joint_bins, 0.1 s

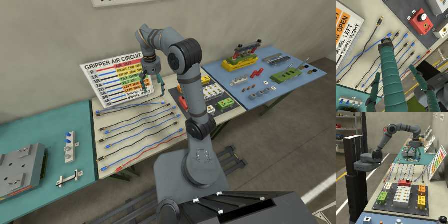R joints 15 -41 24 79 -31 97 -7, 546 111 208, -3 -5 -100, 7 -100 5, 117. Torso joints 741. Base. Head -13 55. Camera 10 153 714, 56 -13 -82, -22 -98 0

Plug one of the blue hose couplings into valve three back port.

119 135 139 117 114 142 111 161 128 128 128 128 128 128
